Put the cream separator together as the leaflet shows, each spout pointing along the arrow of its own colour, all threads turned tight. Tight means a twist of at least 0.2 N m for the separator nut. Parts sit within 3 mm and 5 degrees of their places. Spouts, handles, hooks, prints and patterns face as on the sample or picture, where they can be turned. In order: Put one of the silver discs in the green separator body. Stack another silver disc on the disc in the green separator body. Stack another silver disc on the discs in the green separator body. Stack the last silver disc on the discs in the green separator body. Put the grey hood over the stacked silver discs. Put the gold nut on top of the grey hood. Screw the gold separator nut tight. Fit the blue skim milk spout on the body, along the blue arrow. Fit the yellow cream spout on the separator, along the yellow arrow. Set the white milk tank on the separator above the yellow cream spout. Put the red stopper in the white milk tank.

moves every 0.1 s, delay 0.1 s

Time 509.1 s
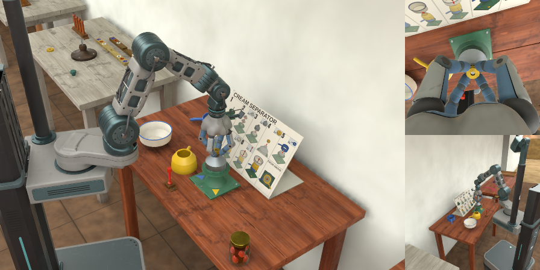C536 R511765602500600500452500412021t500481654i520500655m500520655r481500655e460655578

R501499500500536499500
R501499500500520499500
hold
hold
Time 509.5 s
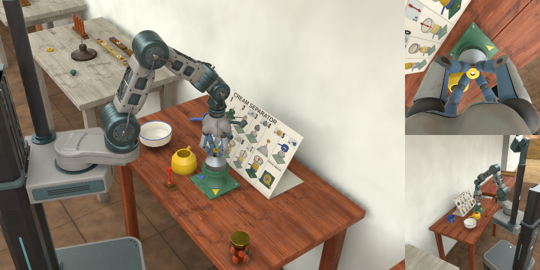C536 R511765602500600500414500449021t500481654i520500655m500520655r481500654e460655580

Rt500518490i465500475m500464474r534500476
Rt500509496i482500490m500481490r518500491
Rt500499500i501500500m500501500r499500500
Rt500498500i502500500m500502500r498500500
Rt500497500i503500500m500503500r497500500
hold
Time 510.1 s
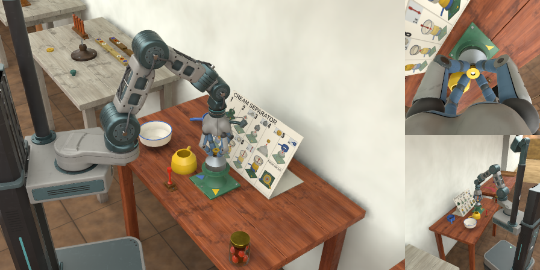C536 R512765602500600500414500449026t500479654i523500655m500524656r478500655e460654580

R500500500
hold
hold
R499500500500491500500
R499500500500476500500
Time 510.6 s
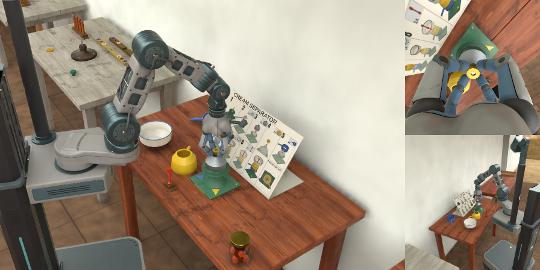C536 R512765602500600500415500448029t500477654i524500655m500525656r477500655e460654580

R500500500500461500500t500499500i501500500m500502500r498500500
R500500500500451500500t500496501i504500501m500504500r495500501
R500500500500446500500t500495502i505500502m500504501r494500502
R500499500500444500500t500495502m500504501
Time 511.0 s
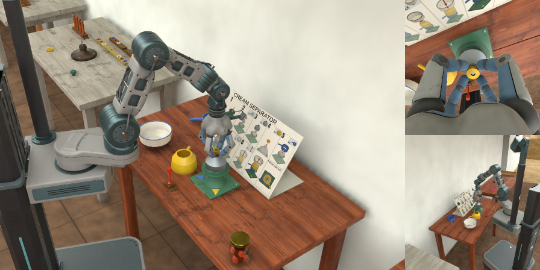C536 R511765602500600500459500409034t500475655i526500656m500527656r474500656e460655579

R500500499500443500500t500496502i503500501r497500501
R500500500500443501500i502500501m500502501r498500501e501504493
R500500500500444501500
R500500500500444500500
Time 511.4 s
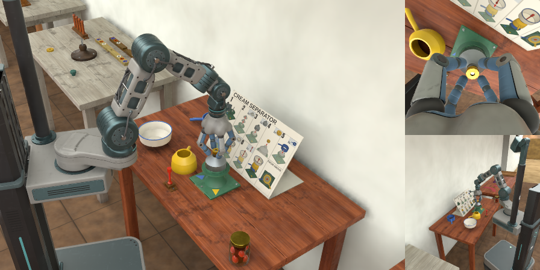C536 R511765602500600500540500408041t500470657i530500657m500530657r470500657e460656577

R500500500500444500500
R500500500500443500500
R500500500500443500500
R500500500500444500500
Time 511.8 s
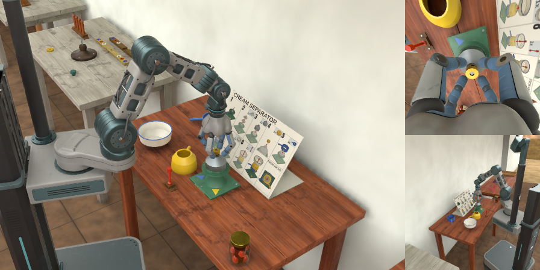C536 R511765602500600500595500467042t500470657i530500658m500531657r470500658e460657575

R500500500500444500500
R500500499500444500500
R500500500500443501500
R500500500500443501500
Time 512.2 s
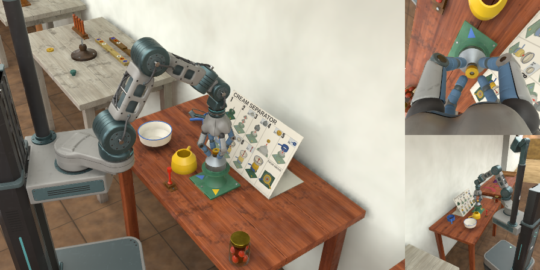C536 R511765601500600500588500547042t500470657i530500658m500531657r470500658e460657574

R500500500500444500500
R500500500500444500500e499504495
R500499500500444500500
R500500500500444500500
